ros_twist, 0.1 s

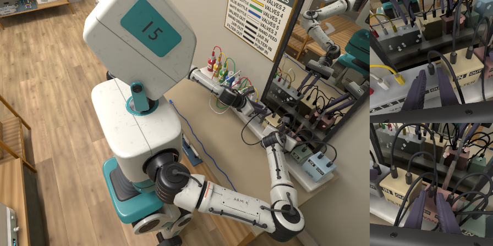R 664 -172 123, 78 25 -58, 31 -95 0, 23. L 664 -7 124, 80 -18 -57, -21 -98 0, 23. Base. Camera -33 -473 942, 29 55 -78, 88 -48 -1

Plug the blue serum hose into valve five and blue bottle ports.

right_twist: {linear: {x: -0.146, y: -0.044, z: 0.018}, angular: {x: -0.41, y: 0.35, z: 0.25}}
right_gripper: {position: 0.023}
left_twist: {linear: {x: -0.191, y: 0.041, z: 0.015}, angular: {x: 0.41, y: 0.32, z: -0.26}}
left_gripper: {position: 0.023}
cmd_vel: {linear: {x: 0.000, y: 0.000}, angular: {z: 0.00}}
